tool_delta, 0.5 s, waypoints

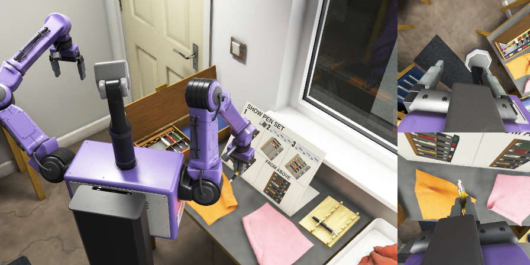R 162 1177 1102, 1 100 -1, 83 -1 -56, 13. L -500 885 1337, 0 100 -1, 98 0 -18, 94. Base. Camera 1309, 0 66 75, 100 0 0

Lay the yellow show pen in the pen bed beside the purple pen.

R494285505507498415495 L500500500 B500500500
